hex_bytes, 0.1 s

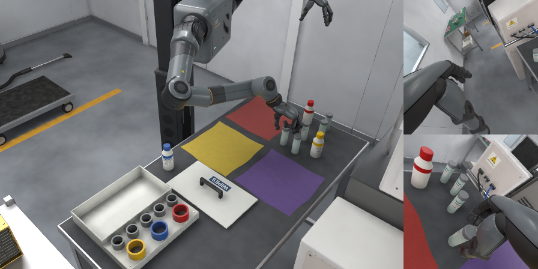R 345 954 1226, 1 100 -1, 97 -1 -25, 49, tips 17 14 123, 27 80 125, 6 80 124, -13 40 67. L 514 680 1673, -1 100 0, -91 -1 41, 96, tips 17 13 122, 29 -106 123, 6 -107 125, -18 -107 121. Base. Camera 1039, 0 63 78, 100 0 0

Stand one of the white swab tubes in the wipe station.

8018008128008008007CC800800800800800800800800800800800800800800800800800800000800800800800800800800800800800800800800800800
